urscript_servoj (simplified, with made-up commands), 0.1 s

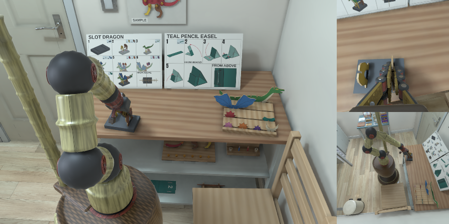R joints -39 -42 63 117 -41 13 54, 384 232 814, 50 21 -84, 39 -92 0, 3. Torso joints 37. Base. Camera -314 -550 1691, 60 47 -65, 59 -81 -4
servoj([-0.6785, -0.7315, 1.0956, 2.0484, -0.7200, 0.2276, 0.9447])
rq_move(249)
set_torso([0.037])
set_base([0.000, 0.000, 0.0000])

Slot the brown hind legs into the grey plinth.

servoj([-0.6743, -0.6652, 1.0521, 2.0481, -0.6837, 0.2298, 0.9060])
rq_move(255)
set_base([0.000, 0.000, -0.0001])
